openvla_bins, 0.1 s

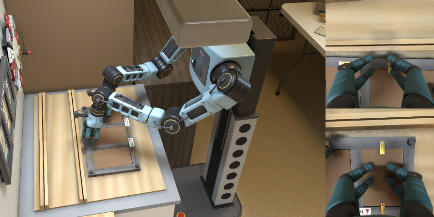R -280 26 1767, -31 76 57, -22 -64 73, 29, tips 19 -23 131, 19 23 131, -19 21 131, -19 -22 131. L -316 125 1641, -34 79 50, -23 -59 77, 30, tips 19 23 131, 19 -23 131, -19 -23 131, -19 34 132. Base. Camera 1233, 6 -76 -65

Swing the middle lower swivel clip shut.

128 128 128 128 128 128 68 128 128 128 128 128 128 128 128 128 128 128 128 128 128 128 128 128 128 69 128 128 128 128 128 128 128 128 128 128 127 127 128 128 128
